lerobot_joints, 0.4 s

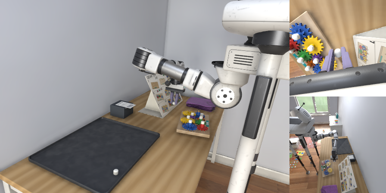R joints -14 104 99 110 79 77 -8, 603 -299 133, 0 1 -100, 100 10 0, 19. Torso joints 627. Base. Camera 59 761 553, 56 -77 -32, -80 -60 5
{"j1.pos": -14.5, "j2.pos": 104.3, "j3.pos": 98.8, "j4.pos": 109.7, "j5.pos": 79.0, "j6.pos": 77.4, "j7.pos": -8.5, "grip.pos": 17, "t1.pos": 626.7, "forward.pos": 0.0, "left.pos": 0.0, "turn_left.pos": 0.0}

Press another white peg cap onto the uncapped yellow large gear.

{"j1.pos": 1.0, "j2.pos": 102.2, "j3.pos": 101.0, "j4.pos": 103.6, "j5.pos": 80.1, "j6.pos": 76.7, "j7.pos": -17.8, "grip.pos": 0, "t1.pos": 626.7, "forward.pos": 0.0, "left.pos": 0.0, "turn_left.pos": 0.0}
